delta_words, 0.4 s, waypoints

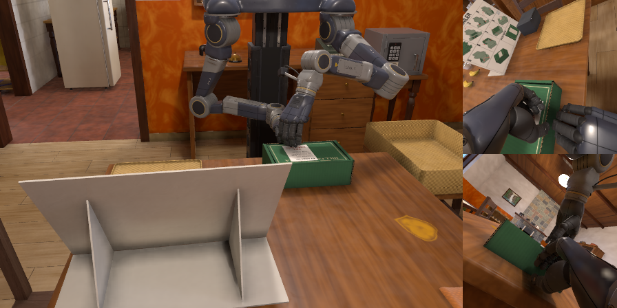R 197 514 1106, 8 64 -76, 6 -76 -64, 14, tips 15 32 125, 21 61 126, 4 62 125, -12 62 122, -27 64 109. L 181 453 1067, 11 99 11, 66 -16 73, 24, tips 15 -27 124, 21 -67 125, 4 -66 125, -12 -67 122, -27 -69 109. Base. Camera 1304, 0 43 90, 100 0 0

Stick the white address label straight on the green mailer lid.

R left 6 up 5 away 9 tipaway 1 open 21t500488500i500512500m500511500r500511500l500511500 L right 4 up 7 away 1 tipaway 1 open 2t500500500i500498501m499498501l500500500 B500500500
